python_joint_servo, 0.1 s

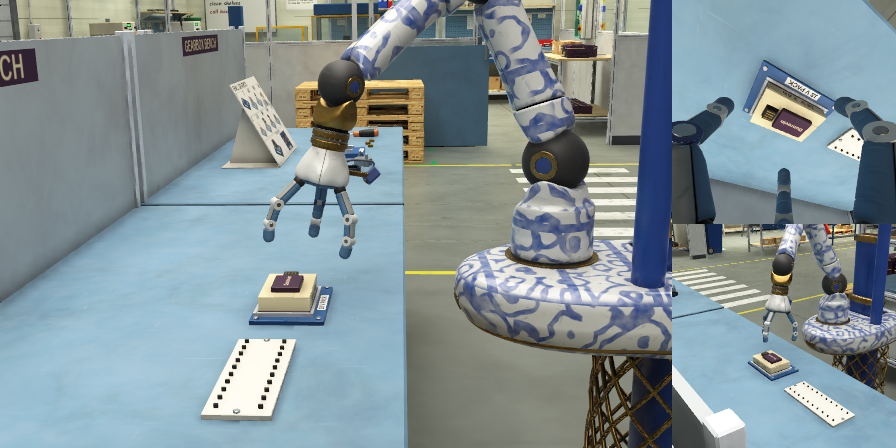R joints 33 19 58 118 -27 41 -48, 473 126 972, 22 7 -97, 2 100 8, 124, tips 0 -70 147, 61 35 147, -61 35 147. Torso joints 511. Base. Camera 349 1377 1311, 6 -97 -24, -100 -6 -2
arm.servo_j([0.578, 0.338, 1.012, 2.060, -0.469, 0.711, -0.842])
arm.gripper.move(0.124)
arm.move_thumb(0.000, -0.070, 0.147)
arm.move_index(0.061, 0.035, 0.147)
arm.move_middle(-0.061, 0.035, 0.147)
torso.move(0.511)
base.move(0.000, 0.000, 0.000)

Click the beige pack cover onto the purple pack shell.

arm.servo_j([0.887, 0.043, 1.208, 2.250, -0.086, 0.494, -1.166])
arm.move_middle(-0.060, 0.035, 0.147)
